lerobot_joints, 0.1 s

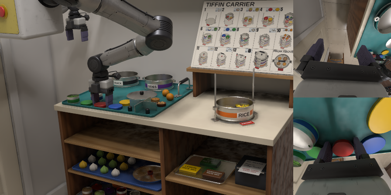R joints 60 25 -113 110 49 -70 92, 318 -71 17, 0 0 -100, 11 -99 0, 59. L joints 53 43 -50 92 64 -103 37, 559 300 238, 0 0 -100, 0 -100 0, 94. Torso joints 491. Base. Camera -860 -1215 532, 76 58 -29, 60 -80 -5
{"right_j1.pos": 60.0, "right_j2.pos": 25.4, "right_j3.pos": -113.2, "right_j4.pos": 110.3, "right_j5.pos": 49.2, "right_j6.pos": -69.7, "right_j7.pos": 92.0, "right_grip.pos": 63, "left_j1.pos": 53.4, "left_j2.pos": 42.5, "left_j3.pos": -49.7, "left_j4.pos": 92.0, "left_j5.pos": 63.7, "left_j6.pos": -103.1, "left_j7.pos": 37.0, "left_grip.pos": 100, "t1.pos": 490.9, "forward.pos": 0.0, "left.pos": 0.0, "turn_left.pos": 0.0}

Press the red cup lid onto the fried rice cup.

{"right_j1.pos": 60.0, "right_j2.pos": 25.5, "right_j3.pos": -113.2, "right_j4.pos": 110.3, "right_j5.pos": 49.2, "right_j6.pos": -69.7, "right_j7.pos": 92.0, "right_grip.pos": 52, "left_j1.pos": 53.4, "left_j2.pos": 42.5, "left_j3.pos": -49.7, "left_j4.pos": 92.1, "left_j5.pos": 63.7, "left_j6.pos": -103.1, "left_j7.pos": 37.0, "left_grip.pos": 100, "t1.pos": 490.9, "forward.pos": -0.1, "left.pos": 0.0, "turn_left.pos": 0.0}
